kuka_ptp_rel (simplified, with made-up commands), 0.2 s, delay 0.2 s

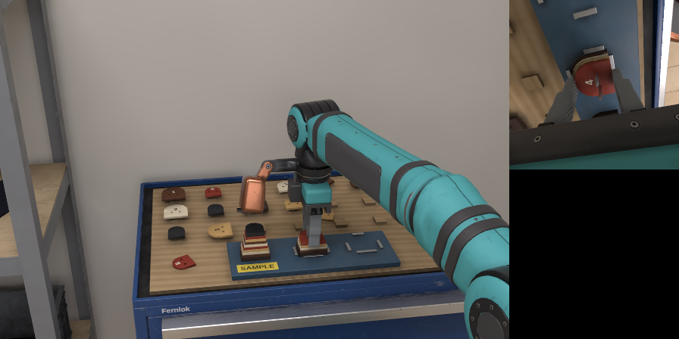R joints -35 -8 102 0 86 -77, 479 298 59, 0 1 -100, -92 -38 0, 46. Base. Camera -551 118 705, 86 24 -44, 27 -96 -1

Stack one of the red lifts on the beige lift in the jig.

PTP_REL {A1 -0.08, A2 0.02, A3 -0.04, A4 -0.07, A5 0.12, A6 0.09}
GRIP(58.1)
